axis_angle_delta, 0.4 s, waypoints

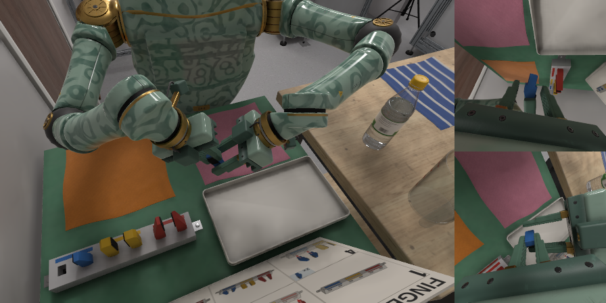R 522 -27 161, -12 51 -85, 15 86 49, 17. L 521 -11 143, -13 -70 -70, 98 -18 1, 44. Base. Camera 835 -77 595, -59 16 -80, 21 98 4

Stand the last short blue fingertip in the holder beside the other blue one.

right position: 0.1 -2.0 1.8; rotation: -0.31 0.44 -0.84 7.6; gripper: 0.0
left position: 0.0 2.3 1.7; rotation: 0.18 -0.72 -0.67 4.5
base: 0.0 0.0 0.0
